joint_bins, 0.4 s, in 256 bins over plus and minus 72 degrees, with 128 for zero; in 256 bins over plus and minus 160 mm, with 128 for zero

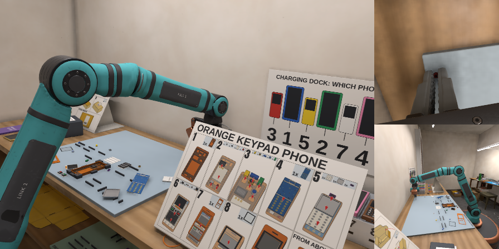R joints 13 22 85 0 72 -105, 847 -187 24, 0 0 -100, -100 -3 0, 7. Base. Camera -113 -776 496, 77 57 -28, 61 -79 5

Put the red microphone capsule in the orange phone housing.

128 128 128 128 128 128 8 128 128 128
